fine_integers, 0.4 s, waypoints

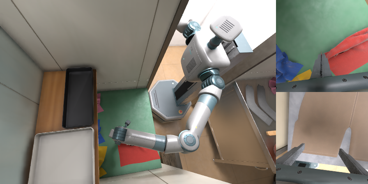R 492 -239 930, 0 0 -100, 0 -100 0, 128. L 692 474 863, -1 0 -100, -88 47 1, 2. Base. Camera 697 551 1850, -16 -38 -91, -98 14 12
49217,-23944,93002,31408,-6,-26,12800,69164,47355,86258,16200,-26883,-102,222,0,0,0

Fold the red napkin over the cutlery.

49208,-23914,92959,31411,-4,-21,12800,69288,47956,86407,15716,-27176,-118,307,1,0,0
